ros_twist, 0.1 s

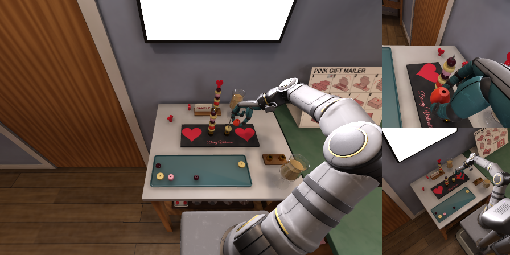R 480 -33 185, -29 31 -91, 74 67 -1, 14, tips 13 21 104, 13 57 105, 6 38 54. Base. Head -1 50. Camera 17 157 696, 65 -1 -76, -1 -100 0

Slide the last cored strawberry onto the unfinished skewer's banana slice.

twist: {linear: {x: 0.166, y: 0.016, z: 0.091}, angular: {x: 0.00, y: 0.00, z: -0.54}}
gripper: {position: 0.000}
thumb: {thumb_x: 0.000, thumb_y: 0.000, thumb_z: 0.000}
index: {index_x: 0.000, index_y: 0.000, index_z: 0.000}
middle: {middle_x: 0.000, middle_y: 0.000, middle_z: 0.000}
cmd_vel: {linear: {x: 0.000, y: 0.000}, angular: {z: 0.00}}
head: {pan: 0.00, tilt: 0.00}
